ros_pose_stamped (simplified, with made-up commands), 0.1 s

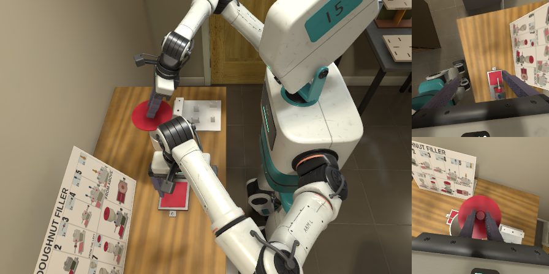R 508 -84 1162, 43 3 -90, 8 -100 0, 27. L 387 211 1148, 0 0 -100, 99 -10 0, 128. Base. Camera 318 564 1864, 2 -60 -80, -100 3 -4
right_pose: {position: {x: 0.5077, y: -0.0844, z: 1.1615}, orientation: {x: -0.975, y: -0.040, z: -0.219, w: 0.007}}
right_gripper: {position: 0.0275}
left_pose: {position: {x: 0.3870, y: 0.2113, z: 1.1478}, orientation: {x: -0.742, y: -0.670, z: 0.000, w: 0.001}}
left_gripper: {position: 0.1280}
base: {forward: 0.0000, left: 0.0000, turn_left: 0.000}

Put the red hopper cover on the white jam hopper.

right_pose: {position: {x: 0.4729, y: -0.0630, z: 1.1588}, orientation: {x: -0.975, y: -0.041, z: -0.216, w: 0.007}}
right_gripper: {position: 0.0181}
left_pose: {position: {x: 0.3869, y: 0.2114, z: 1.1479}, orientation: {x: -0.742, y: -0.670, z: 0.000, w: 0.001}}
base: {forward: -0.0002, left: 0.0000, turn_left: 0.000}
